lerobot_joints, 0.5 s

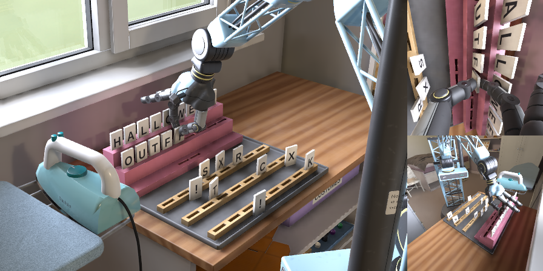R joints -8 42 15 88 -4 31 -18, 848 291 116, 28 23 -93, 74 57 36, 1, tips 0 -8 174, 30 127 155, 0 16 179, -30 127 155. Torso joints 425. Camera -621 545 823, 88 -19 -44, -20 -98 2
{"j1.pos": -7.5, "j2.pos": 42.2, "j3.pos": 15.1, "j4.pos": 88.0, "j5.pos": -3.7, "j6.pos": 31.1, "j7.pos": -17.8, "grip.pos": 1, "thumb_x.pos": 0.0, "thumb_y.pos": -7.9, "thumb_z.pos": 174.4, "index_x.pos": 30.3, "index_y.pos": 126.9, "index_z.pos": 154.9, "middle_x.pos": 0.0, "middle_y.pos": 16.5, "middle_z.pos": 179.0, "ring_x.pos": -30.3, "ring_y.pos": 126.9, "ring_z.pos": 154.9, "t1.pos": 425.2}

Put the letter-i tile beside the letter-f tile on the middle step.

{"j1.pos": -7.9, "j2.pos": 42.3, "j3.pos": 14.9, "j4.pos": 87.9, "j5.pos": -4.0, "j6.pos": 31.1, "j7.pos": -17.7, "grip.pos": 10, "thumb_x.pos": 0.0, "thumb_y.pos": -17.9, "thumb_z.pos": 174.4, "index_x.pos": 30.3, "index_y.pos": 127.5, "index_z.pos": 154.3, "middle_x.pos": 0.0, "middle_y.pos": 20.5, "middle_z.pos": 179.0, "ring_x.pos": -30.3, "ring_y.pos": 127.5, "ring_z.pos": 154.3, "t1.pos": 425.2}
